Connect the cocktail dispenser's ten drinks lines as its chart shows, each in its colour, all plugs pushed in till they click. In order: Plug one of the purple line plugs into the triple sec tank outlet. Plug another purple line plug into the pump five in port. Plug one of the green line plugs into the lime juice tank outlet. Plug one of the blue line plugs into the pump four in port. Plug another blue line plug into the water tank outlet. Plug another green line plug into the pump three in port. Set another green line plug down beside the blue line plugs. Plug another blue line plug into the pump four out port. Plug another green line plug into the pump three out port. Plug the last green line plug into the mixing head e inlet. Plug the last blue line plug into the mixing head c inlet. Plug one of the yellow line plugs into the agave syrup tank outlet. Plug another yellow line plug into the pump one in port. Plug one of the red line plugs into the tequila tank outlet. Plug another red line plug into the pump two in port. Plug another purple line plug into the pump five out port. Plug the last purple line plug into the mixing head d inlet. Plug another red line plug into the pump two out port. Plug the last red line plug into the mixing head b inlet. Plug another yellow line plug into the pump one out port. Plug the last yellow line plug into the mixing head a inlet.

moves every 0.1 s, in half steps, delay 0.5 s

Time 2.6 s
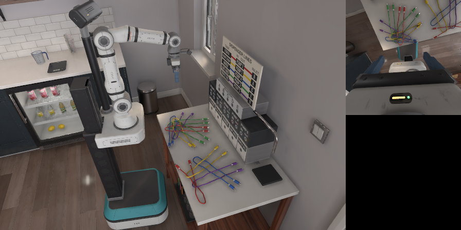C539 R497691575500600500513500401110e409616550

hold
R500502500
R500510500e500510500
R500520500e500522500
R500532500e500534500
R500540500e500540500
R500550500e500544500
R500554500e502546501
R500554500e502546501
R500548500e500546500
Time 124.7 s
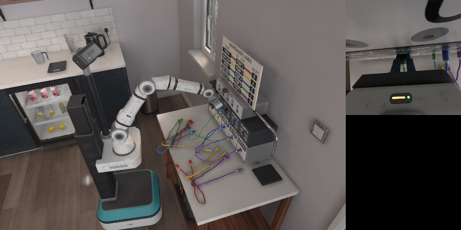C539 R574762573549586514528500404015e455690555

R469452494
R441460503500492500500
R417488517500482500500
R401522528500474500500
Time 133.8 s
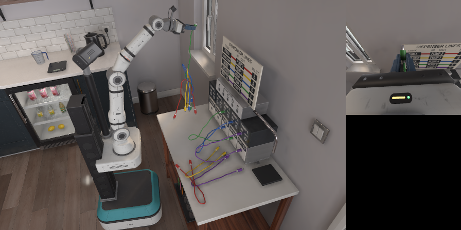C539 R527625601589527536537500407015e412674555

hold
R498498499
hold
hold
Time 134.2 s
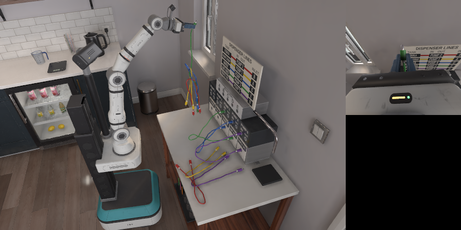C539 R526624601590526536537500407015e412674555

hold
hold
hold
hold
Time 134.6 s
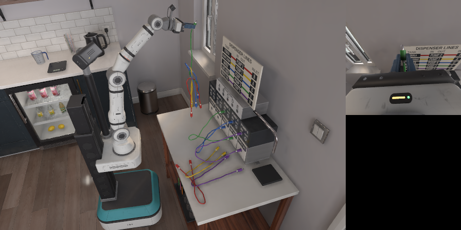C539 R526625601590526536537500407015e412674555

hold
hold
hold
hold
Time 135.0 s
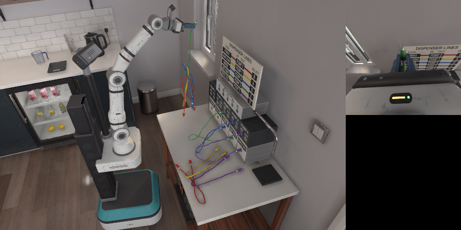C539 R526625601590526536537500407015e412674555

hold
hold
hold
hold
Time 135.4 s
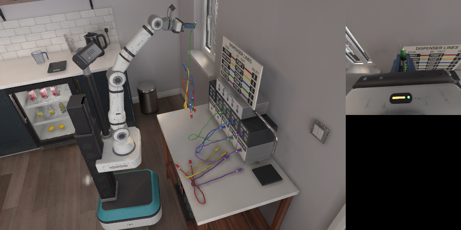C539 R526625601590526536537500407015e412674555

hold
hold
hold
hold
